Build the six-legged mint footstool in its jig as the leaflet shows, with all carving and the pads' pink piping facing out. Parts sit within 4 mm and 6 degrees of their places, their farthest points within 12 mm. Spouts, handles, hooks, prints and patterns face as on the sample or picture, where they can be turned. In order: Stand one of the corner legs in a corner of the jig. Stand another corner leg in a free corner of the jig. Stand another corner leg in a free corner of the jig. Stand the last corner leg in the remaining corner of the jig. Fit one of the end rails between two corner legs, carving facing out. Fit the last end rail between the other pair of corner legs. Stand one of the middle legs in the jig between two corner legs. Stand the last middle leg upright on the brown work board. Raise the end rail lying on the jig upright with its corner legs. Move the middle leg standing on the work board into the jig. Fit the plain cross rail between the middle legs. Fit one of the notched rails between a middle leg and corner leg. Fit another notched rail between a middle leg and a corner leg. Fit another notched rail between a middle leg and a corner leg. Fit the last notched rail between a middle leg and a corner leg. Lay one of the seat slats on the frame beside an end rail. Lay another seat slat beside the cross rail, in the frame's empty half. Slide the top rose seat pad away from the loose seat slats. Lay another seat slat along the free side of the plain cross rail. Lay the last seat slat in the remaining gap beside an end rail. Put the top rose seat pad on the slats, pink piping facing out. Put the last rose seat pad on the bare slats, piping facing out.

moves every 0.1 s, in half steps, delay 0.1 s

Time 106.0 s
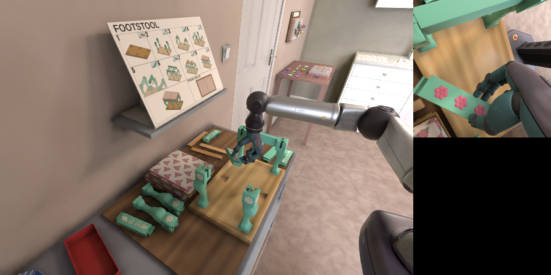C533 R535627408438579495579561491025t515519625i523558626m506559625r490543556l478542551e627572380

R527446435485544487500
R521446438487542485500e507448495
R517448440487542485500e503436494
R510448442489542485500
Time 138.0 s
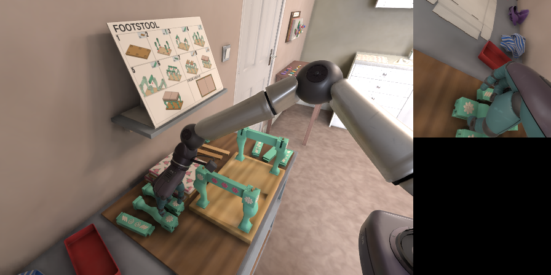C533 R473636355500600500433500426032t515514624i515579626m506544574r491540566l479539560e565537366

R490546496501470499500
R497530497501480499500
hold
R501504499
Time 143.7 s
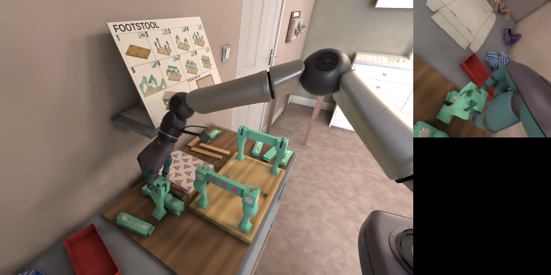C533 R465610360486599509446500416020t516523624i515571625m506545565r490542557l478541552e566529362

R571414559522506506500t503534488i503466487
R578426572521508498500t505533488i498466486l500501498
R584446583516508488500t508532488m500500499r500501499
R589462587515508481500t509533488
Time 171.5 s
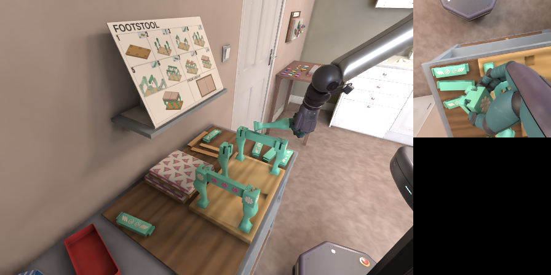C533 R588597422489556582513583446033t517521624i525570625m507568625r490543556l478542551e655489387

R473512459529468477500
R474510460527468479500
R474510460527468479500
R476510461527466479500
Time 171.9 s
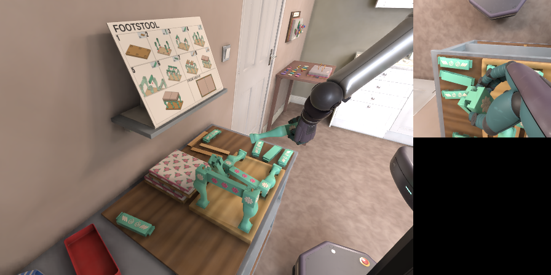C533 R583599415478543587533587465033t516521624i525570625m507569625r490543556l478542551e646492387

R476510464527466479500
R476512464527466479500e439526496
R477510466527466479500e439528493
R477510466529466477500e439530490
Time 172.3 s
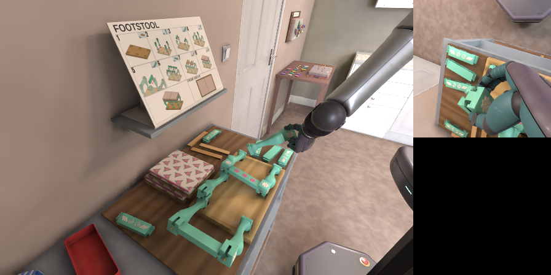C533 R578600409465533588549586488033t516522624i525570625m507569625r490543556l478542551e636495385

R479510467529468477500
R479510467527468479500
R477510468527466479500
R479510470527466479500
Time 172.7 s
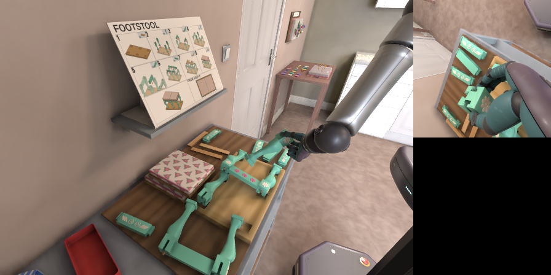C533 R573602403452523585560579512033t515522624i525570625m507569625r490543556l478542551e626500383

R480510471527466479500
R480510471527466479500
R482510472527466479500
R480510474527466479500m498486495
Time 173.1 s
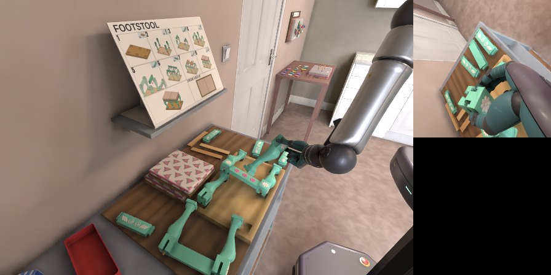C533 R569603398440518578564568534033t515522624i525570625m507569625r490543556l478542551e618505378

R482510475527466479500
R481510477526466478500
R482510478526466478500
R482510478526466478500e471526481
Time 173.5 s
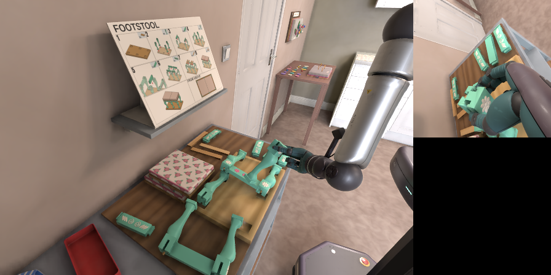C533 R565605393427514567563553557033t515522624i525570625m505569625r490543556l478542551e611509373

R484510480526466478500
R485512481526466478500
R486512482526466478500
R488514484526466478500
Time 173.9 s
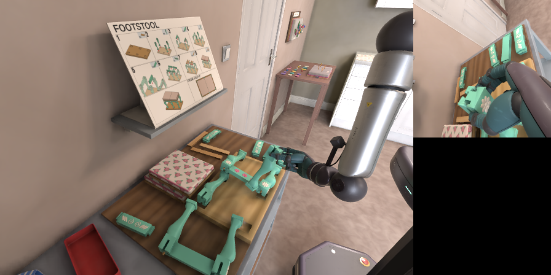C533 R561608389416516552554532578033t515522624i525570625m505569625r490543556l478542551e607513370

R490514488526466478500
R491514489526468478500
R493514493523468478500
R496514496520472481500
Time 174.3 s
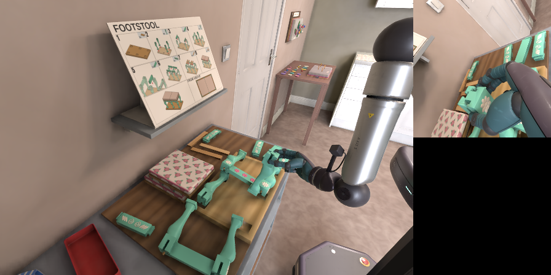C533 R558611385410521537540512591033t516521624i525570625m505569625r490543556l478542551e604516366

R499512499518478484500t503532490m500487496e491512498
R501508501512486490500
hold
R503500503t500533490m500489496
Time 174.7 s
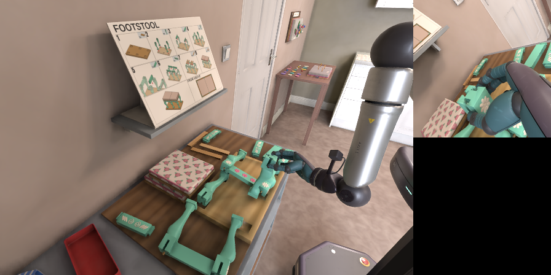C533 R557613385408526528530501596033t518521624i525570625m505568625r490543556l478542551e602518365

hold
Rt499533489
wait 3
R504498504t498533489
hold
hold
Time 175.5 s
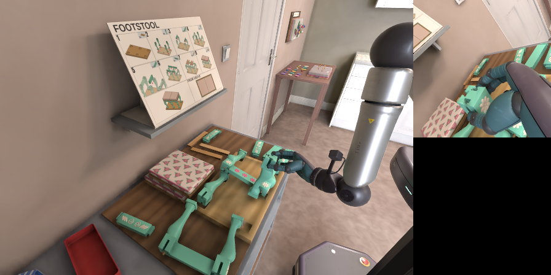C533 R557613385407526527529500596033t518521624i525570625m506568625r490543556l478542551e602518365

hold
R504500501501504493500t497533489
R504500501502510483500
R504500501503514476500
R503500500504516471500
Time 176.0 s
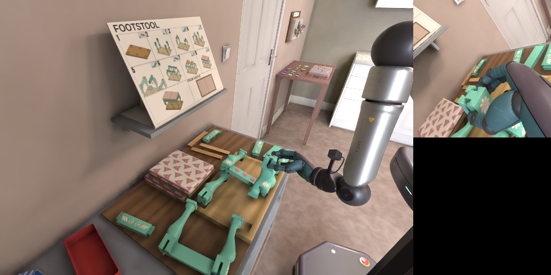C533 R558613385409529529531499595033t517521624i525570625m505568625r490543556l478542551e603517365

R503502500503516473500
R504502501503514476500t496532489
hold
R503498503502504491500
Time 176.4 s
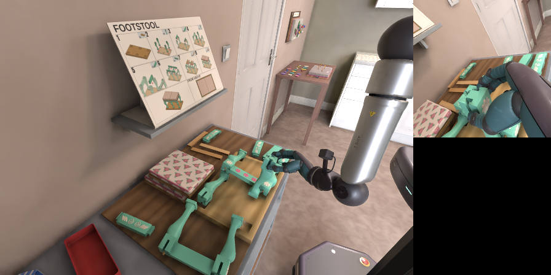C533 R558614385417542538538493592033t517521624i525570625m505567625r490543556l478542551e605515365

hold
hold
hold
R506506505503502500500
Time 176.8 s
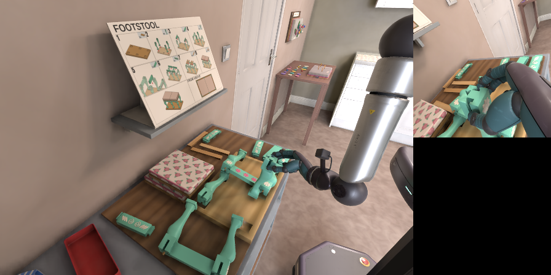C533 R558614385420545539539492591033t517521624i524570625m505567625r490543556l478542551e605514365

R509514505t495533489
R509520505
R506522505
R504520504
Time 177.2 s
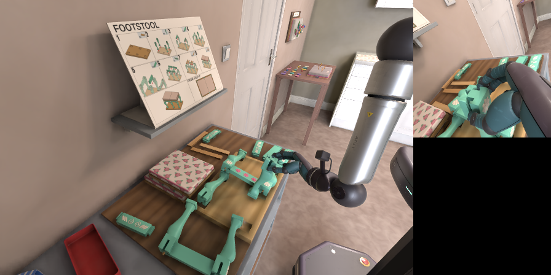C533 R559616386420544540540492591033t517521624i525571625m506567625r490543556l478542551e604516364

hold
Rt493532489
hold
hold
R500504503
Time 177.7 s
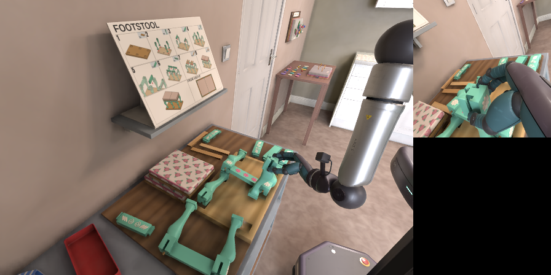C533 R559617386420544540541491591033t517521624i525571625m506567625r490543556l478542551e603517364

R500494503
R500488503e507492507
R503482503
R503484503
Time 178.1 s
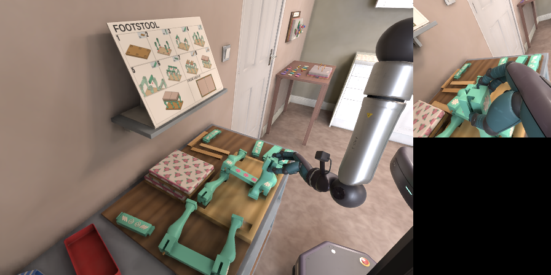C533 R559616386420545540540491591033t515521624i525571625m505568625r490543556l478542551e604516365

R506488503
hold
hold
hold
R501496501504506490500
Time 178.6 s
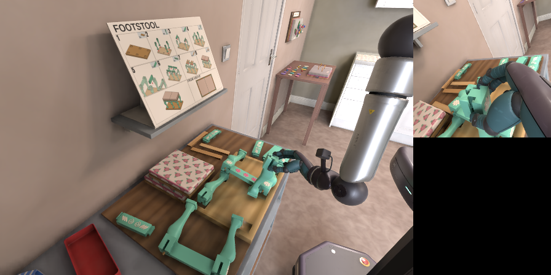C533 R559615386420545539540492591033t514521624i525571625m505568626r490543556l478542551e605514365

R499494501502510480500
R496492499503514470500
R496492499503516467500
R497494497503514467500
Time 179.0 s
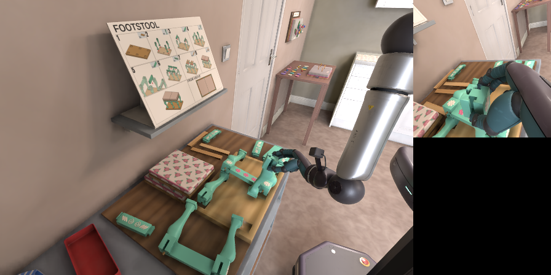C533 R558614385428554543544487589034t514521624i525571625m505568626r490543556l478542551e606513365

R497494500502514472500
R500496503502510480500
Rt498533490i497479494m501488495
hold
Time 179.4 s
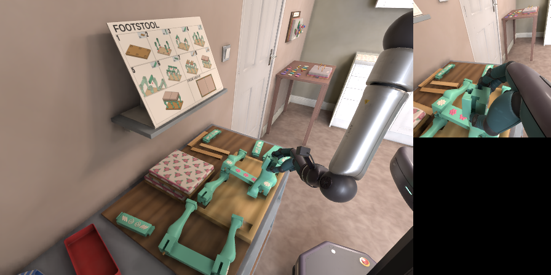C533 R558614385439564547547481586034t514521624i525571625m505568626r490543556l478542551e607512366

R504498504506500497500
hold
hold
R502498504503506494500
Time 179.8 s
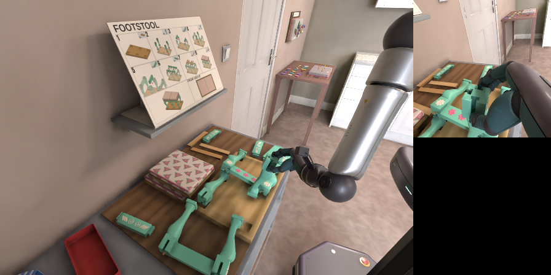C533 R558614385440564548547480586034t514520624i524570626m507568626r490543556l478542551e607512366

R499496504501514490500
R494496503501518487500
R496496504502518486500
R499498504502512489500
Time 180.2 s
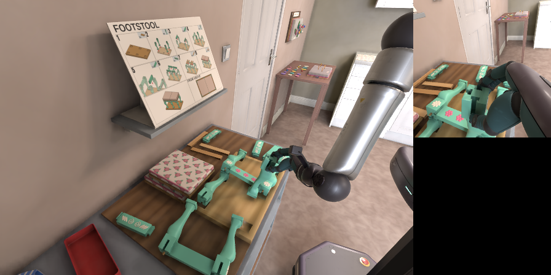C533 R557614385446567551552479583034t514520624i523569626m507569626r490543556l478542551e607513366

hold
R504498504
Rt499534489i498482493
hold
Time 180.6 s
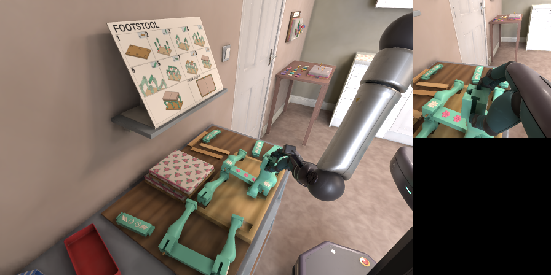C533 R557614385450569552554478581034t514520624i523569625m507569626r490543556l478542551e606514366

hold
R504498504502506491500
R504496504502512483500
R503496503502516474500e485520508
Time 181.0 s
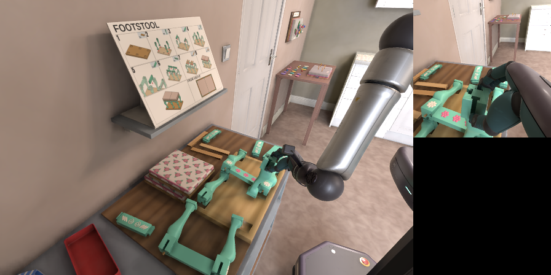C533 R557614385452571553555477580034t514520624i523569625m507569626r490543556l478542551e606514366

R503496503501518469500
R504496504501518469500
R506496505502516474500
R506496505503510481500
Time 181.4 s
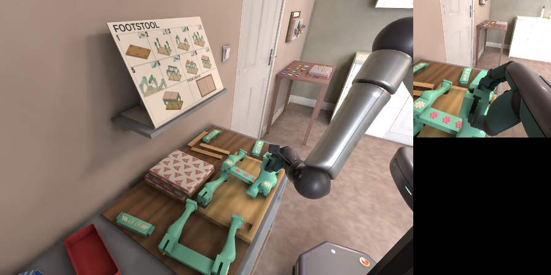C533 R557614385469578555558470575035t516519624i522569625m507569626r490543556l478542551e604516368

Ri499483495m499487494
hold
hold
hold
R506500505505502488500e479548565
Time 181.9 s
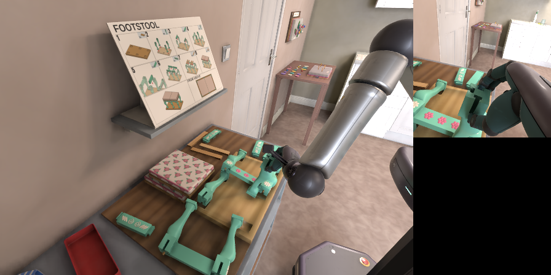C533 R557614384474579555559468574036t516518624i522569625m507569626r490543556l478542551e604517368

R506500505505502486500e470588622
R505498510t495535489i500483495e472606640
Re483580596
R505496510
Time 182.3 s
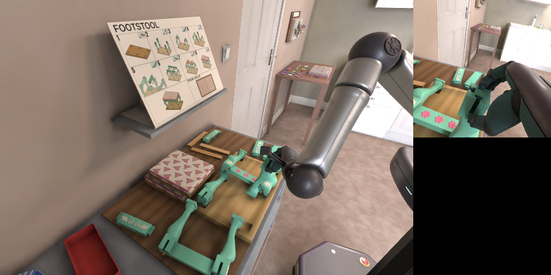C533 R558614384478581555557465574036t516518624i522569625m507569626r490543556l478542551e601526383

hold
hold
hold
R505492507504512498500e495498485
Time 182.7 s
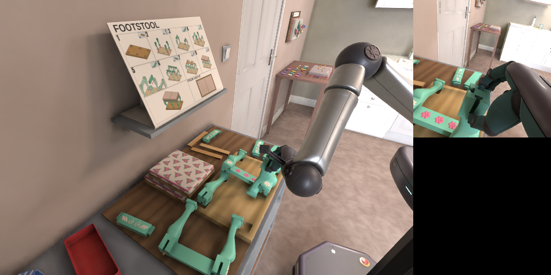C533 R557613384478581554557466574036t516518624i523569625m507569626r490543556l478542551e600531389

R503486506501522501500e496488475
R502478504497532506500e500478467
R502474504495536512500e504474469
R502472507494540516500e508468467
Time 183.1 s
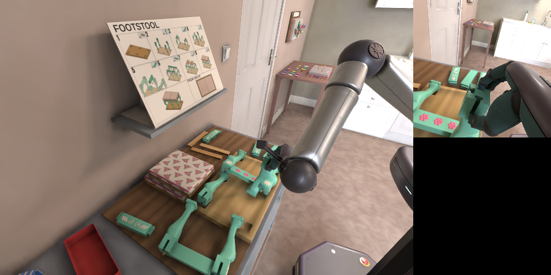C533 R557612385481582554565469569036t514518624i524569625m507570626r490543556l478542551e601529387

R503470508492542517500i499484495m499484493e511464464
R503470511492542517500t503534490e511466467
R503472511492542517500
R502472515494544519500t508534491
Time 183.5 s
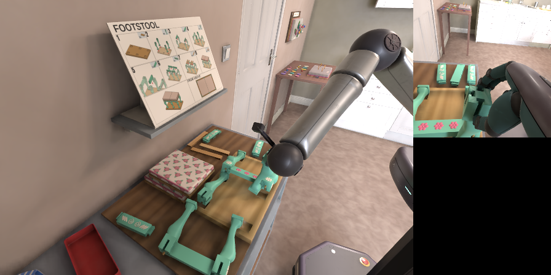C533 R557608385485584552582480554035t507519623i525568625m508571626r490543556l478542551e603522382

R502474515494544519500t510535490i497486496m498483493
R502474518494544519500
R502476518494542519500
R501476520492542517500t509534489
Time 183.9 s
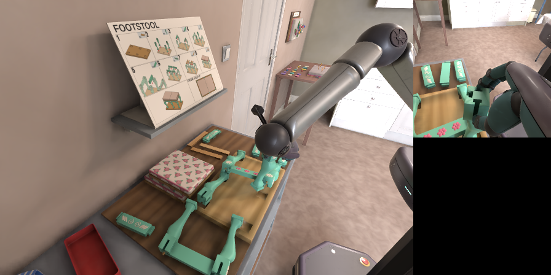C533 R557604387489585552593491535034t508520624i525567625m507570625r490543556l478542551e605520384

R500478521492542517500
R500480524492544517500
R501480525495544517500t508533490i498485495
R501482528495544517500
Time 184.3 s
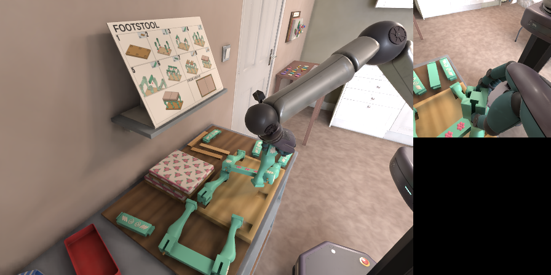C533 R557601391493587550600503507032t511521624i524568625m507569625r490543556l478542551e607519387

R500482530495544514500
R499484531495544514500
R497486533494546513500
R496488534495546512500
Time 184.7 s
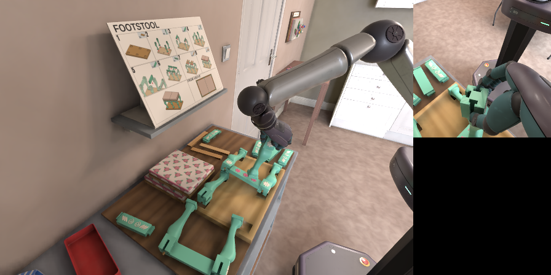C533 R557598395498588548598511484032t514521624i524567625m507569625r490543556l478542551e609519391

R497488536495546512500
R499490537493544510500
R497490538493544510500
R496490540493546510500
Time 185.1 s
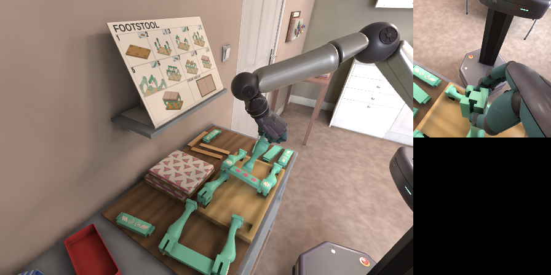C533 R556596401505589544588517455032t514521624i524567625m507568625r490543556l478542551e611520395

R496490540493546510500t506533489
R496490540493546510500
R495492541492544509500
R496494543492544509500
